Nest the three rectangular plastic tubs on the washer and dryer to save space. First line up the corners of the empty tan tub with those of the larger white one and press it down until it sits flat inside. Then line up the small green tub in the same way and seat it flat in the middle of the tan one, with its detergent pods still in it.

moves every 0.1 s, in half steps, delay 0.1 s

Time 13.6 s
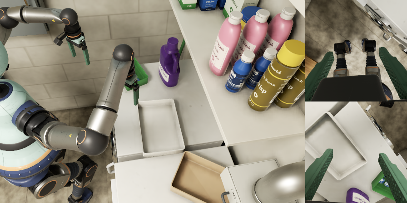C554 R480693391500600500417500556080e462657328 L419706459500600500583501444080e350658469

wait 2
R505500497500504500500
R512498493502512499500
R520498487505520497500
R526498480507528498500e493506480
R533498476509536498500e490504477
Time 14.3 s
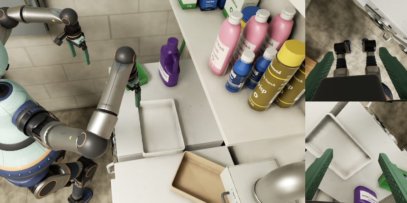C554 R483692389501600502424500565080e462658326 L419706459500600500583501444080e350658469

R539498471509542498500e491508473
R545502462511548499500e492514469
R548504457513554499500e490518466
R554506452514560502500e491522464
R555512448514562504500e493526465
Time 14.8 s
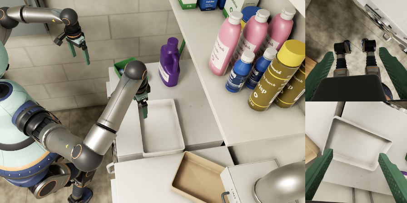C554 R495693379505599511460491591080e459661318 L419706459500600500583501444080e350658469

R557518440514568504500e491530463
R557524439515570506500e493534465
R558532437516572508500
R553540439515572512500
R551548441515572514500e499544473
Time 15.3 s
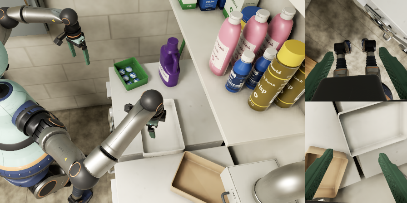C554 R510700363509597522524477594080e457671308 L419706459500600500583501444080e350658469

R550556443515572514500e502550476
R547562448512572516500e503550480
R543566455512570518500e507546487
R538566465511566520500e506546491
R535568470509562519500e511544497
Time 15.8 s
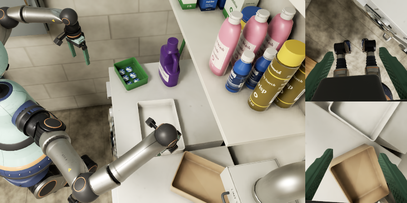C554 R522716350511595528580475554080e457683302 L419706459500600500583501444080e350658469

R531570475508560519500e511542499
R527566482506554516500e510538501
R526562488504552516500e513534505
R523556492502548515500e513530507
R522552495501542513500e514526510
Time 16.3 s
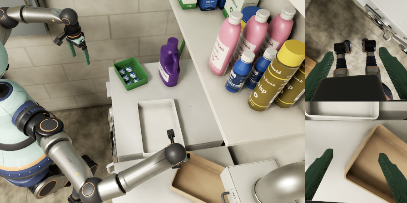C554 R530734345510595529599489503080e460695302 L419706459500600500583501444080e350658469

R519544499501538511500e514522510
R516540502499536510500e512520509
R514534502500530508500e510516509
R514528502500526506500e508514508 Le500502500
R512522501499522504500e507510506
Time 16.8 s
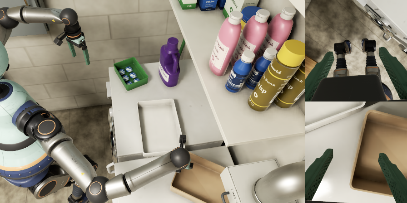C554 R535745345510596526595498470080e463701304 L419706459500600500583501444080e350658469

R510516503499516504500e507508506 Le499500502
R506512502499512502500e505504505
R504508501500508500500e501502502
Re500504500
hold
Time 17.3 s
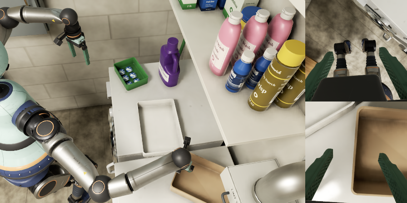C554 R537748345511596524591500458080e464703306 L419706459500600500583501444080e350658469

hold
hold
R498510499
R498522499498498501500
R498532499
R500534500500498500500
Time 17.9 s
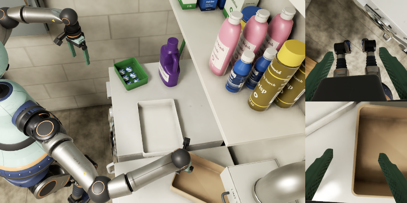C554 R537751345511597523591500459080e464703306 L419706459500600500583501444080e350658469

R498532499
R500528500500500500460
R500522500500500500460
R500514500500500500460
R500508500500500500460
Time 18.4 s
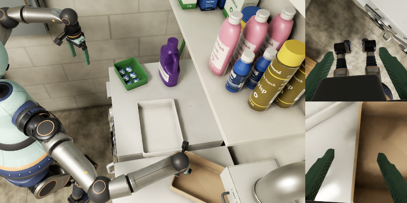C554 R537759345510597523591500460071e464703305 L419706459500600500583501444080e350658469

R500502500500500500462
hold
R500500500500500500460
R500500500500500500465
hold
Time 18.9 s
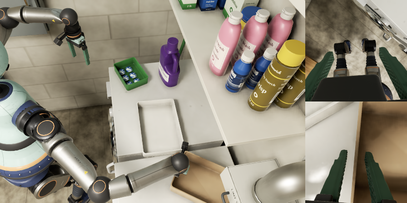C554 R537760345510597523591500460026e464703305 L419706459500600500583501444080e350658469

hold
hold
hold
hold
hold
R495486497
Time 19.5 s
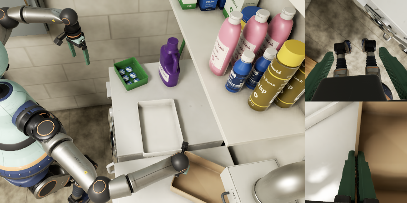C554 R537760345510597523591500460003e464703305 L419706459500600500583501444080e350658469

R487472495
R474460489
R459456483
R441450480e456512462
R431450488e452510461
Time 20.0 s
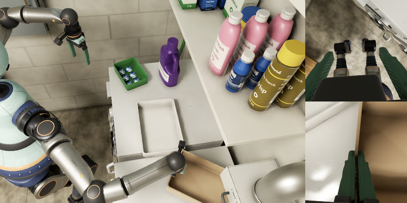C554 R531752343510597523591500459003e459703301 L419706459500600500583501444080e350658469

R438460525502508501500e467504475
R448470563502516501500e491502494
R464482590500520500500
R479492596500524500500
R486496602500528500500
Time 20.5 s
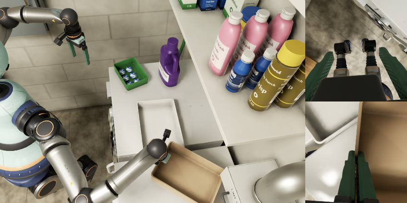C554 R516743352513597522586500450003e454704297 L419706459499600500583501444080e350658469

R490496603500530500500
R494496602501532498500
R496498600501532498500
R499496597501532498500
R502496594500534500500
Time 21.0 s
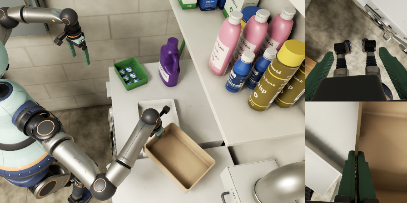C554 R514742380518597517568500427003e467701309 L419706459500600501583501444080e350658469

R502496594501536498500
R503496592501534498500
R503496592499534498500e533488594
R503496592498534499500
R501494589501530498500
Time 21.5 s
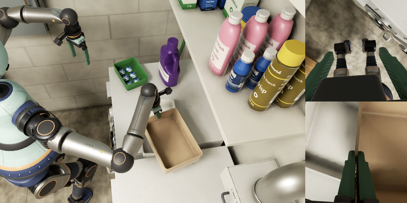C554 R515741406523597510540500408003e480699333 L419706459500600501583501444080e350658469

R496498586501528498500
R494496577499522498500
R492496562498514499500
R492496546498508499500
R492498531
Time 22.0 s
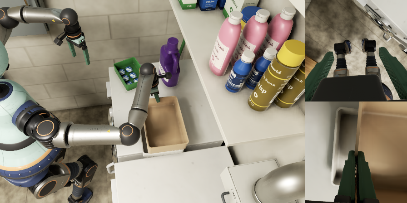C554 R514740428525597505517500401003e484697356 L419706459500600500583501444080e350658469

R494498515501500498500
hold
R500498500498500499500
hold
hold
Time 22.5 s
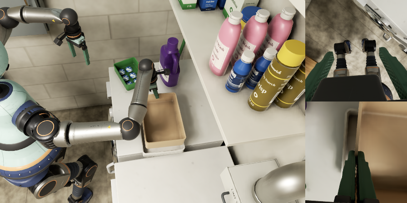C554 R513740432526596505515501401003e484697360 L419706459500600500583501444080e350658469

R495506503
R492514506
R494524509
R494530507
R497536503
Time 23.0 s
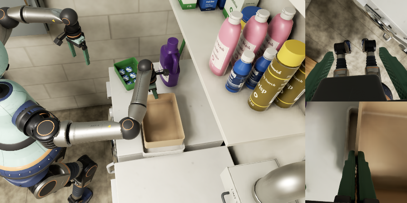C554 R512743434526596505516501401003e484698361 L419706459500600500583501444080e350658469

R500540500
R501540498
R499534498
R498524499
R498518499
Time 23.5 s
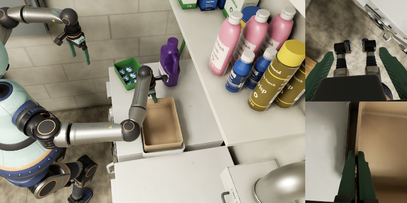C554 R512754434526596505516501401003e484702360 L419706459500600500583501444080e350658469

R500516500
R501516498
R501514498
R499512502
R499508502
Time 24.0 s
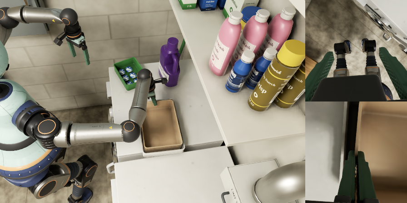C554 R512758434526596504516499401003e484703361 L419706459500600500583501444080e350658469

hold
hold
R500504500
R500500500502500501518
hold
R500498500
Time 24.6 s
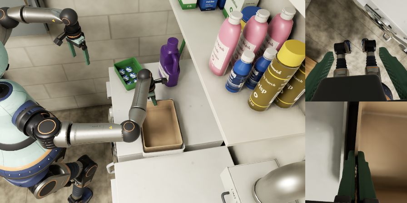C554 R512758434526596504515500401007e484703361 L419706459500600500583501444080e350658469

hold
hold
hold
R499482502
R499464502500500500540
R496448507500500500540
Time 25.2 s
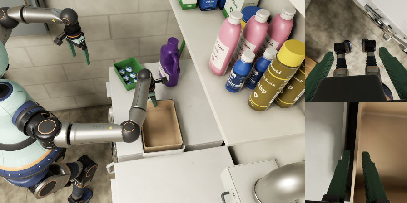C554 R512757434526596504515500401021e484703361 L419706459500600500583501444080e350658469

R490442516500498500540
R475448539502492494540
R462462560501486490540e492476546
R454480573502480486532
R451492578504478485500
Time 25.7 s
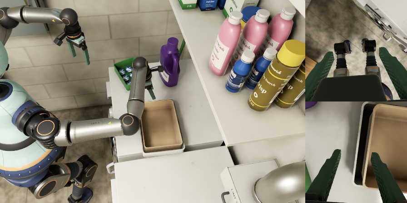C554 R506744442529595506521500402057e483698367 L419706459500600500583501444080e350658469

R451500576506476485500
R451500578506476483500
R452506574506478485500
R456514567507482487500
R468526550504486491500
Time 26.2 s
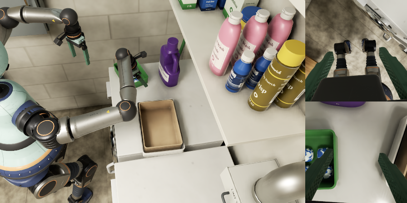C554 R493743464541589518542500409080e479697382 L419706459500600500583501444080e350658469

R479536534503490495500
R489536518
R497530505
R499514502
R500504500500498500500
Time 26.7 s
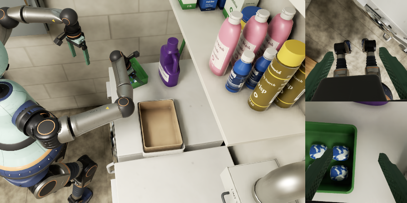C554 R488751472543587524548500412080e477701387 L419706459500600500583501444080e350658469

hold
hold
R499512502
R499522504501498498500
R499532502
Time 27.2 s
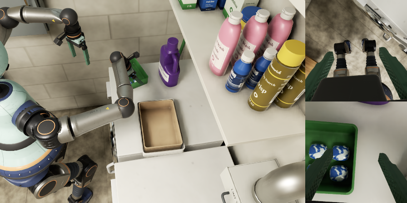C554 R488752472543587524549500413080e477702387 L419706459500600500583501444080e350658469

R499536502
R500534500
R500528500500498500460
R501522498500498500460
R500516500500500500460
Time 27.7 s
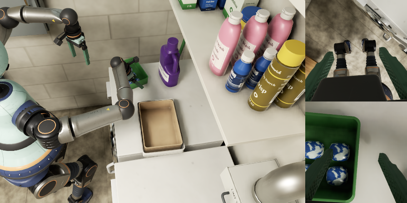C554 R488761472543587525550500414078e477706387 L419706459500600500583501444080e350658469

R500508500500500500460
R500502500500500500465
hold
R500500500500500500460
hold
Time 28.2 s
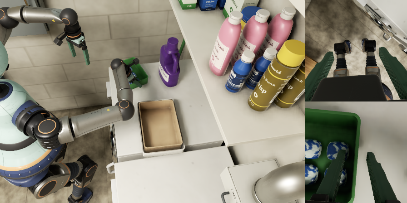C554 R488763472543587525550500414033e477707387 L419706459500600500583501444080e350658469

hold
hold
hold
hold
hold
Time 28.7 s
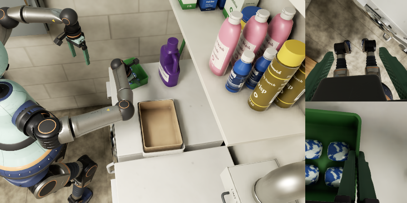C554 R488763472543587525550500414003e477707387 L419706459500600500583501444080e350658469

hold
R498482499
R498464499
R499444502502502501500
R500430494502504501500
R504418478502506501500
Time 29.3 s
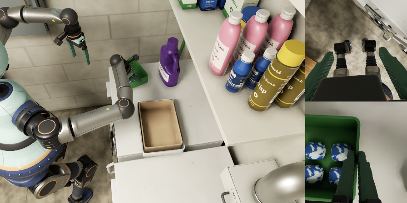C554 R487754472544587525550500413006e477704387 L419706459500600500583501444080e350658469

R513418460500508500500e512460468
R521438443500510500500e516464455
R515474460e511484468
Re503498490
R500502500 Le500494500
